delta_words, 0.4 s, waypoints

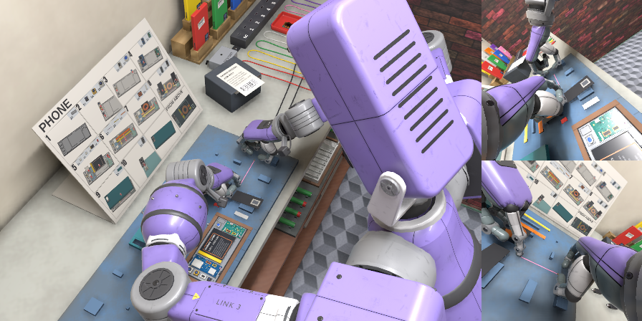R 37 1030 843, -3 100 1, -84 -3 54, 6, tips 18 32 106, 18 63 108, 7 43 74, -10 40 66. L -50 1032 711, -1 100 -3, -47 -3 -88, 0, tips 33 -78 94, 29 -110 121, 5 -40 64, -10 -38 59. Base. Camera 1057, 0 78 63, 100 0 0

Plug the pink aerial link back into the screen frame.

R near 1 tipnear 1 close 1t500500500i501500500m500500499r500500500 L left 4 away 2 tipaway 0t500499500i500501500m500500500r500500500 B500500500
